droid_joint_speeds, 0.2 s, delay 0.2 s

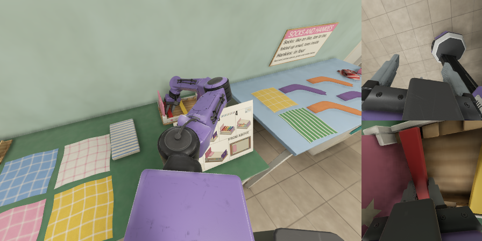R joints 86 121 67 74 -41 -71 29, 183 -735 52, 29 12 -95, -88 -37 -31, 29. L joints 92 113 120 124 -1 -159 85, 271 471 352, 0 0 -100, 0 -100 0, 94. Torso joints 754. Base. Head -86 48. Camera 55 -79 688, 5 -67 -74, -100 -7 0

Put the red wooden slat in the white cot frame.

[0.03, -0.03, -0.06, -0.03, 0.01, 0.04, -0.03, 0.72, 0.00, 0.00, 0.00, 0.00, 0.00, 0.00, 0.00, 0.00, 0.000, 0.000, 0.000, 0.00, 0.00, 0.00]
